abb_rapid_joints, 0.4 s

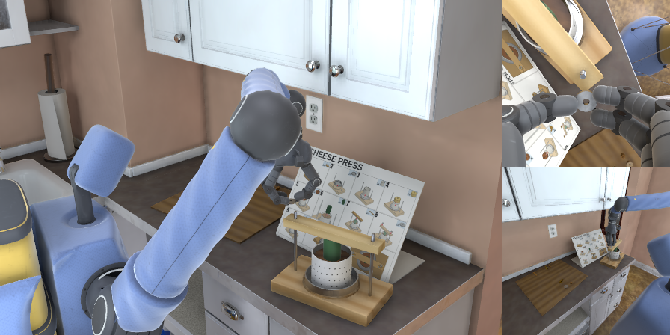R joints 156 27 -119 114 -72 54 8, 567 -97 1149, 0 1 -100, -95 30 0, 15, tips 0 -21 159, 15 16 160, -15 16 160. Torso joints 447. Base. Camera -139 -1287 1826, 41 83 -39, 89 -46 -3
MoveAbsJ [156.0,27.1,-118.7,114.2,-72.0,54.1,8.1], vmax, fine, tool0;
g_MoveTo 14.7;
Set_thumb [0.0,-21.0,158.6];
Set_index [15.2,16.4,160.1];
Set_middle [-15.2,16.0,160.2];
Set_torso [446.6];
Set_base [0.0,0.0,0.0];

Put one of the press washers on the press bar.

MoveAbsJ [156.2,28.8,-119.5,115.3,-72.6,53.4,6.9], vmax, fine, tool0;
g_MoveTo 0.0;
Set_thumb [0.0,-17.2,156.6];
Set_index [15.2,13.7,158.7];
Set_middle [-15.2,13.3,158.8];
Set_base [0.0,-0.2,0.0];
